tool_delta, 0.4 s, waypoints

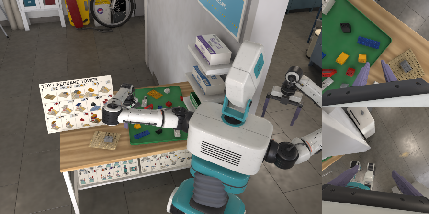R 598 943 1070, 0 100 0, 89 0 -46, 128. L -168 1181 1271, 0 100 0, -57 0 -82, 43. Base. Camera 1246, 1 64 77, 100 -2 0

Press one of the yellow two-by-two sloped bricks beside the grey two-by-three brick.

R500500500 L519444511501500521500 B500500500
